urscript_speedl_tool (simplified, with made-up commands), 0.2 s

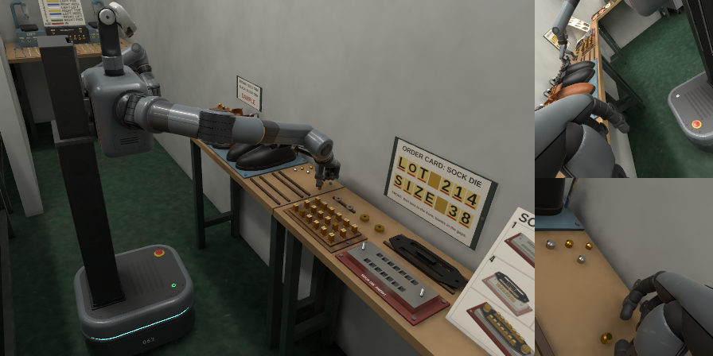R 224 700 1258, 0 100 0, 58 0 82, 12, tips 17 26 107, 26 66 109, 6 44 75, -13 40 66. L -528 609 1832, 2 100 1, -64 0 77, 45, tips 17 -4 124, 27 -88 125, 6 -44 75, -13 -40 66. Base. Camera 1485, 2 48 88, 100 -3 0

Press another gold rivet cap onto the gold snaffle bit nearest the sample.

right: speedl(in_tool([0.022, -0.010, 0.046, 0.00, 0.00, 0.00]), a=5)
right: rq_move(223)
right: set_thumb([0.000, 0.000, 0.000])
right: set_index([0.000, 0.000, 0.000])
right: set_middle([0.000, 0.000, 0.000])
right: set_ring([0.000, 0.000, 0.000])
left: speedl(in_tool([0.000, 0.000, 0.000, 0.00, 0.00, 0.00]), a=5)
left: rq_move(136)
left: set_thumb([0.000, 0.000, 0.000])
left: set_index([0.000, 0.000, 0.000])
left: set_middle([0.000, 0.000, 0.000])
left: set_ring([0.000, 0.000, 0.000])
set_base([0.000, 0.000, 0.00])
